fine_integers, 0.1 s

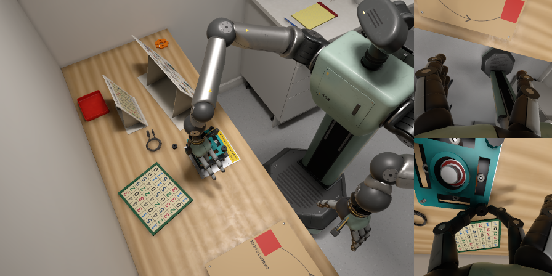R 598 -224 120, -1 6 -100, -8 99 6, 20, tips 0 -22 143, 23 103 128, 0 16 148, -23 103 128. L 440 282 278, 0 0 -100, 0 -100 0, 126, tips 0 76 145, 23 -74 147, 0 -74 147, -23 -74 147. Base. Camera 888 263 1222, -29 -43 -86, -80 61 -4
59795,-22438,11999,1268,-31310,-952,2010,0,-2226,14329,2303,10313,12849,0,1555,14789,-2303,10314,12849,43965,28203,27775,31382,-10,2,12610,0,7574,14486,2303,-7408,14653,0,-7408,14653,-2303,-7408,14653,0,0,0

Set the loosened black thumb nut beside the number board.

59630,-22501,12020,8774,-29922,-887,507,0,-1732,14146,2303,10342,12834,0,977,14603,-2303,10343,12833,43947,28179,27763,31388,-9,-1,12610,0,7575,14485,2303,-7408,14653,0,-7408,14653,-2303,-7408,14653,-5,0,-1
